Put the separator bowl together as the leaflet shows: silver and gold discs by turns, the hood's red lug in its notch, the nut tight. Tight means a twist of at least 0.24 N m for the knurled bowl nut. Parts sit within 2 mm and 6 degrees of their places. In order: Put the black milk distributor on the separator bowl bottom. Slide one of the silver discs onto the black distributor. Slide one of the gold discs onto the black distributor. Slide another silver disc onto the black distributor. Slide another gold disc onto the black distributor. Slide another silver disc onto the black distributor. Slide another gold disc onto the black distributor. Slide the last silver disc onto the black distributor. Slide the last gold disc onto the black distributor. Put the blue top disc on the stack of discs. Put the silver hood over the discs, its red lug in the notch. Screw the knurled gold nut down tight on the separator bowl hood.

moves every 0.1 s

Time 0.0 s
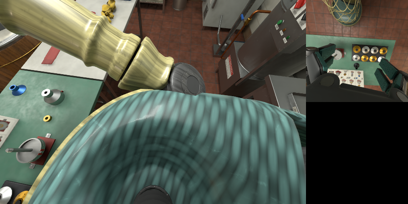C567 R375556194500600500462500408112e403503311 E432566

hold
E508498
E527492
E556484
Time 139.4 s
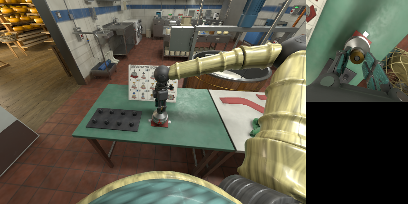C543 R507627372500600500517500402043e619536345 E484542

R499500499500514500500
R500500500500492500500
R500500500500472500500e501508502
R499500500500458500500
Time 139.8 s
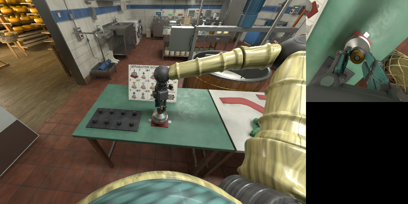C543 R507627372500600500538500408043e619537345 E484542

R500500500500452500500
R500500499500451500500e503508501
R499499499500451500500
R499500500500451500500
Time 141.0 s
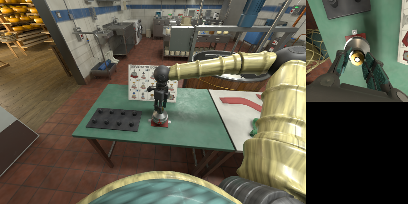C543 R507627372500600500546500589043e622545346 E484542

R499499499500451500500e502507501
R499499500500451500500
R500500500500451500500
R500500500500451500500
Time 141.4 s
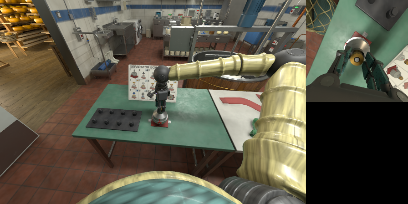C543 R507627372500600500473500596043e622548347 E484542

R499500500500450500500e502508501
R499500500499451500500
R500500500499451500500
R500499499500451500500
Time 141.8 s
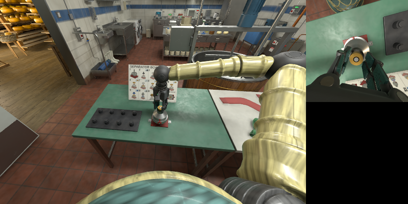C543 R507627372500600500414500551043e623550347 E484542

R499499499500451500500e502506501
R499500500500450500500
R500501500500451500500
R500500499500451500500
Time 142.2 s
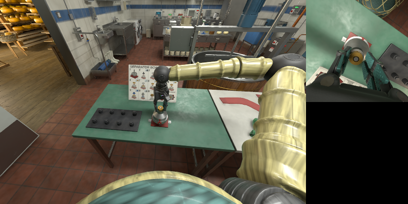C543 R507627372500600500402500478043e623552347 E484542

R500499499500451500500e502506500
R499499500500450500500
R499500500499453500483
R499500500500461500500
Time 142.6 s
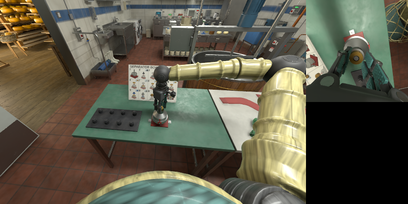C543 R508627372500600500441500419034e623554347 E484542

R500500500500471500500
R498500498500485500500e501505501
hold
hold
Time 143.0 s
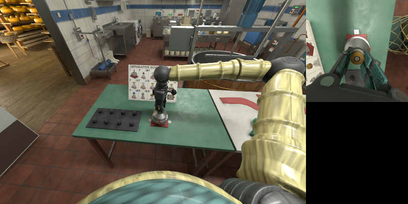C543 R507627372500600500458500409033e624555347 E484542

R498500498500500501490
hold
hold
R498500498499512500500
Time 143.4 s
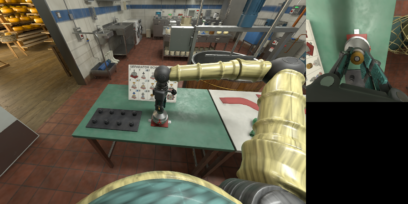C543 R508627372500600501457500410033e624555347 E484542

R498500498499525500500
R498500498500538500500
R498500498500548500500
R498500498500552500500e499497500
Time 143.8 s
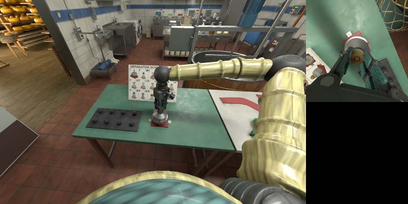C543 R508627372500600500413500451033e624553347 E484542

R498500498500552500500
R498500498500552500500
R497500498500553500500
R497500498500553500500e500497500
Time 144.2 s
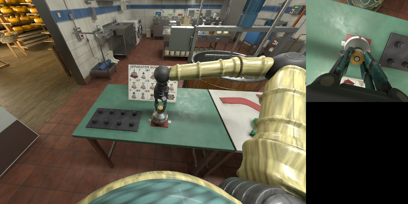C543 R508627372500600500404500527033e623551347 E484542

R497500498500553500500
R497500498500552500500
R497500498500552500500
R497500498500553500500e500497500
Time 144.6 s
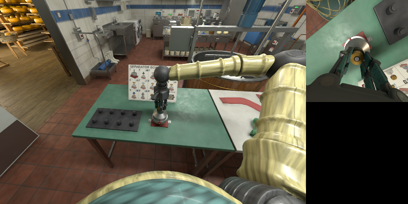C543 R508627372501600500451500587033e622549347 E484542

R497500498500553501500
R497500498500552501500
R497500498500552501500
R497500499500552500500e499496500
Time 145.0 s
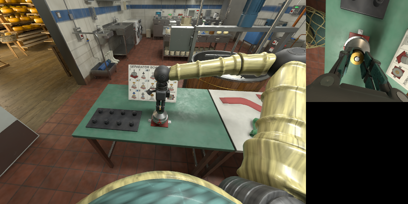C543 R508627372500600500527500596033e622547346 E484542

R497500499500553500500
R497500499501553500500
R497500499501552500500e499494499
R497500499501552500500
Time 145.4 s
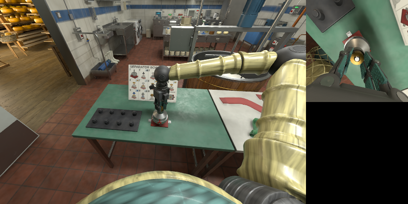C543 R508627372500600500587500549033e622544346 E484542

R497500499501551500500
R497500499501541500500e498496500
R497500499500531500500
R497500499500526500500
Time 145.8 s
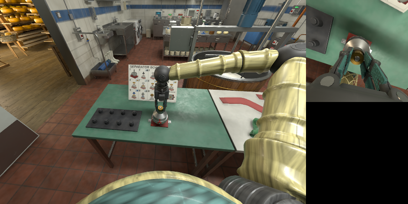C543 R508627372500600500600500494033e621543346 E484542

R497500499500525500500
R497500499500525500500
R497500499500525500500
R498500499500525500500
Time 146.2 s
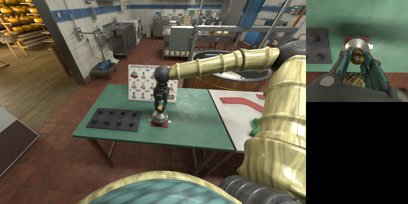C543 R508627372500600500591500459033e621541345 E484542

R498500499500525500500e500499500
R497500499500525500500
R497500499500525500500
R497500499500526500500
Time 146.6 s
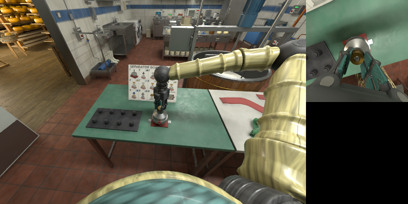C543 R508627372500600500571500430034e620539345 E484542

R499499499500492500500
hold
hold
hold
hold
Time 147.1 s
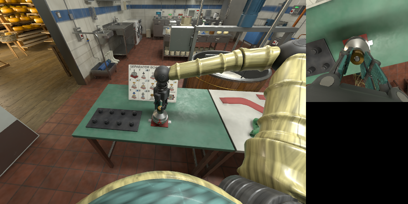C543 R508627372500600500579500438033e620539345 E484542

R499500499500507500500
R499500499500514500500
R499500499500517500500e500501500
R499500499500517500500
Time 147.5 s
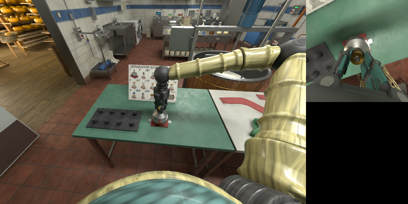C543 R508627372500600500569500428034e620539345 E484542

R499500499500512500500
hold
hold
R499500500500500500500
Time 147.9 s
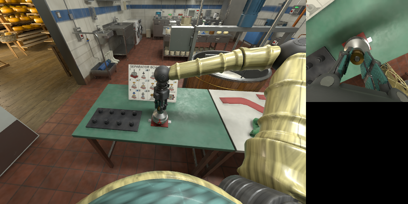C543 R508627372500600500562500422034e620538345 E484542

hold
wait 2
R499500500500500500516
hold
hold
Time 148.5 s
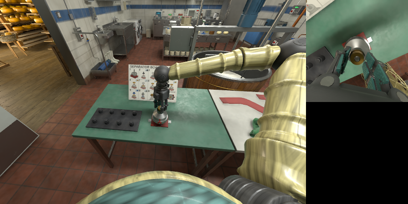C543 R508627372500600500562500422050e620538345 E484542

R500499499
R500499499500500500531
R500495500
R499488500500501500500
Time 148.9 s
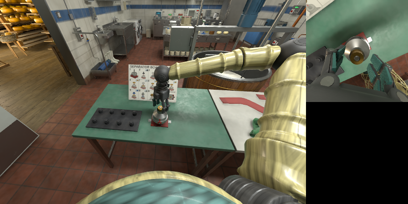C543 R508626372500600500562500422081e620538345 E484542

R500477500
R502467502500501500500
R507462505
R510464508
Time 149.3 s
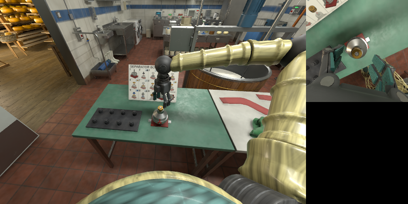C543 R509613373500600500561500421081e623533341 E484542

R510473508e508498492
R507483506
R503492503
R500497501
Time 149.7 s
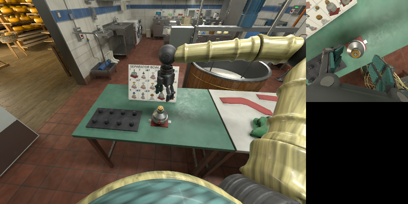C543 R513605376500600500561500421081e625533338 E484542

hold
hold
hold
hold
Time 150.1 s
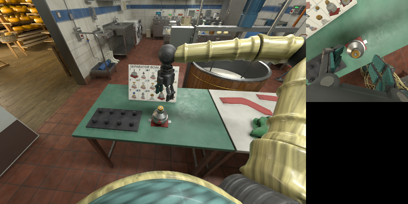C543 R513605376500600500561500421081e625532338 E484542

hold
hold
hold
hold
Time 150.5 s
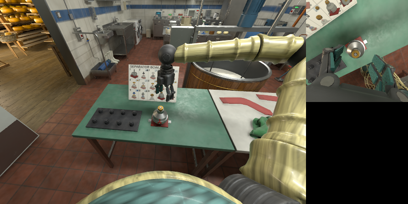C543 R513605376500600500561500421081e625532338 E484542

done
